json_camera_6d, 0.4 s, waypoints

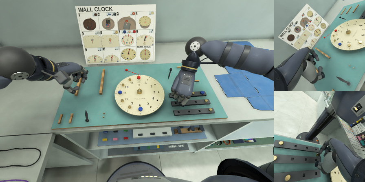R 191 42 543, 1 60 80, -35 75 -56, 1, tips 17 34 106, 19 56 108, 7 44 65, -10 41 57, -21 40 52. L -220 -18 487, 0 60 80, -36 75 -56, 11, tips 17 -29 107, 18 -65 108, 7 -44 74, -10 -41 66, -21 -39 60. Camera 519, 0 -60 -80
{"right": {"position": [0.191, 0.042, 0.543], "rotation": [0.938, 0.276, -0.212, -0.348, 0.755, -0.556], "gripper": 0.001, "thumb": [0.017, 0.034, 0.106], "index": [0.019, 0.056, 0.108], "middle": [0.007, 0.044, 0.065], "ring": [-0.010, 0.041, 0.057], "little": [-0.021, 0.040, 0.052]}, "left": {"position": [-0.220, -0.018, 0.487], "rotation": [0.934, 0.287, -0.215, -0.359, 0.748, -0.558], "gripper": 0.011, "thumb": [0.017, -0.029, 0.107], "index": [0.018, -0.065, 0.108], "middle": [0.007, -0.044, 0.074], "ring": [-0.010, -0.041, 0.066], "little": [-0.021, -0.039, 0.060]}}

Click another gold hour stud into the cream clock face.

{"right": {"position": [0.099, 0.055, 0.529], "rotation": [0.930, 0.296, -0.219, -0.368, 0.747, -0.553], "gripper": 0.000, "thumb": [0.019, 0.044, 0.101], "index": [0.021, 0.046, 0.102], "middle": [0.007, 0.045, 0.062], "ring": [-0.010, 0.041, 0.057], "little": [-0.021, 0.040, 0.052]}, "left": {"position": [-0.220, -0.018, 0.487], "rotation": [0.933, 0.287, -0.215, -0.359, 0.748, -0.558], "gripper": 0.011, "thumb": [0.018, -0.029, 0.107], "index": [0.018, -0.065, 0.108], "middle": [0.007, -0.044, 0.074], "ring": [-0.010, -0.040, 0.066], "little": [-0.021, -0.039, 0.060]}}
